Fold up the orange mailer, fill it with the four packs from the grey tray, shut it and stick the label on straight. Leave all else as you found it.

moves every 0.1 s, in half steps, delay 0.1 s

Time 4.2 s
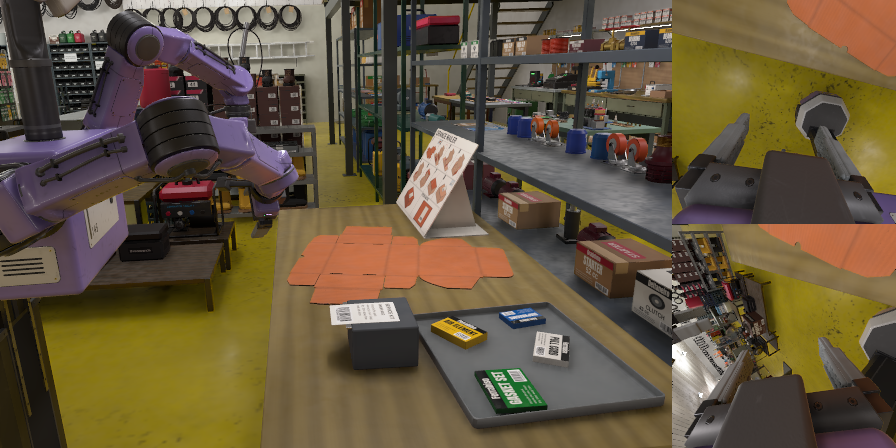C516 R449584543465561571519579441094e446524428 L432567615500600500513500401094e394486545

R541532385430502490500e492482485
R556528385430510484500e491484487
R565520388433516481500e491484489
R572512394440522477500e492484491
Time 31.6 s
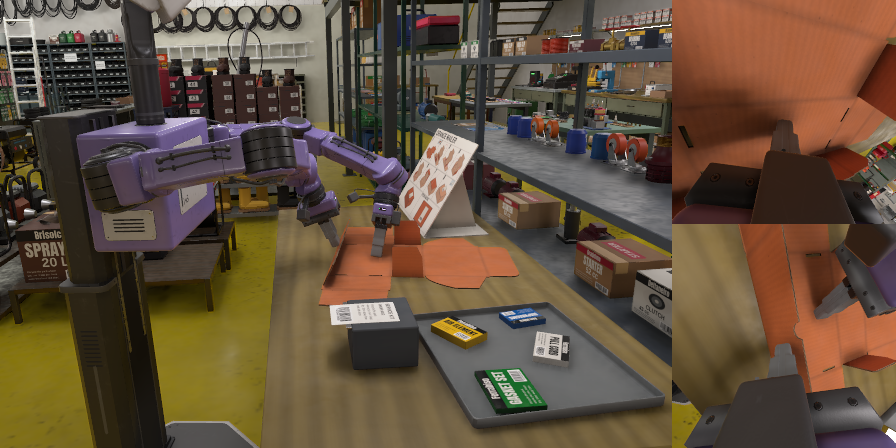C516 R497612572537591518593465486000e469539481 L521623577479590462487459410000e468551646

R502510486495504511500
R460476480490504520500
R424468468485506529500e493462490
R406474457484506533500e492466485
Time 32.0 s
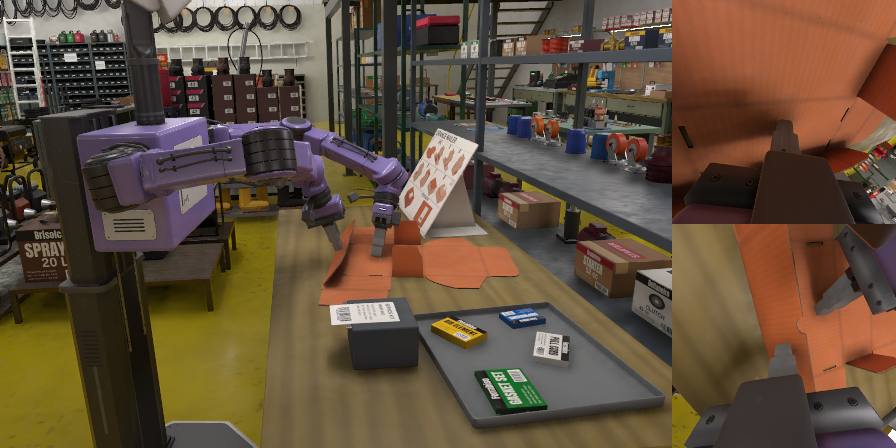C516 R496613569530594514595471486000e469540481 L521623577479590462487459410000e468551646

R402492437484506533500e490476468
R406506419487504532500e488482449
R415514403488502528500e483490429
R420520392491500524500e477496414
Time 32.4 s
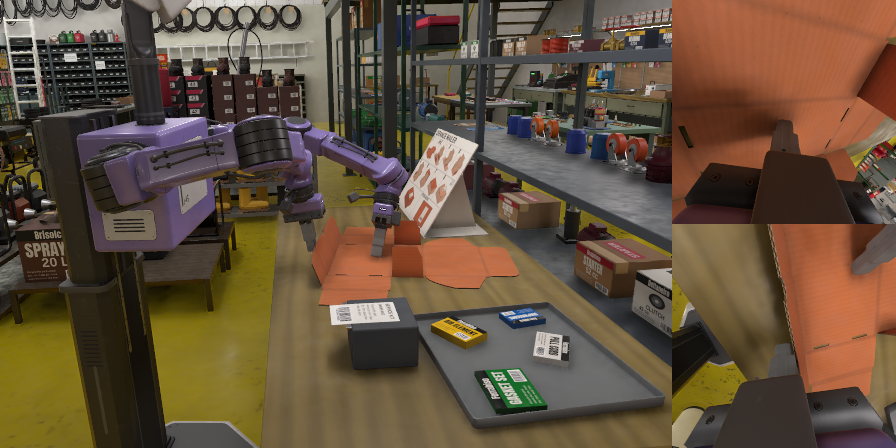C516 R479611559513599506598488485000e467535476 L521623577479590462487459410000e468551646

R424522387492500521500e470500406
R427520390493502519500e466502407
R449514423
R474508459
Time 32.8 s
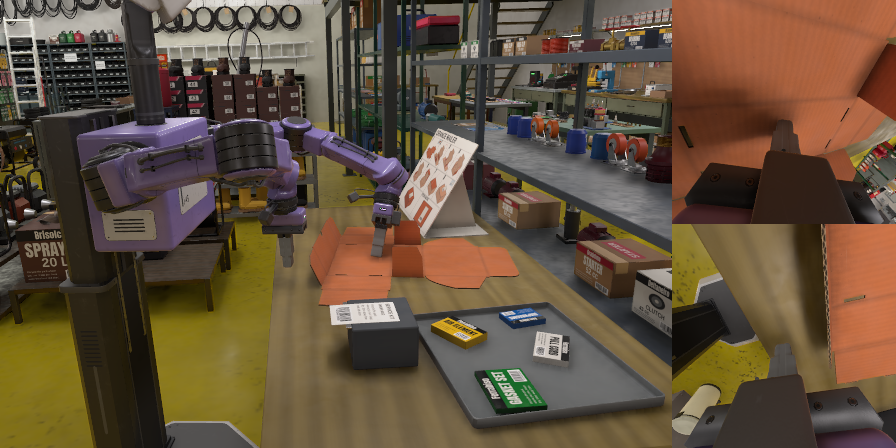C516 R466614540502600502599498485000e463535461 L521623577479590462487459410000e468551646

R494504486497500503500
hold
hold
hold
